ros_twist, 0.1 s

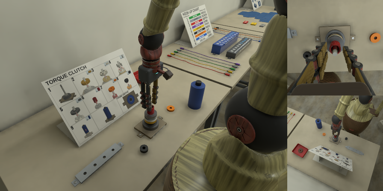R 416 -136 145, 0 0 -100, 0 -100 0, 39. Base. Camera 31 339 638, 53 -60 -60, -76 -65 -2

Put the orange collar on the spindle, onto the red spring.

twist: {linear: {x: -0.003, y: -0.025, z: 0.141}, angular: {x: 0.00, y: 0.00, z: 0.00}}
gripper: {position: 0.039}
cmd_vel: {linear: {x: 0.000, y: 0.000}, angular: {z: 0.00}}
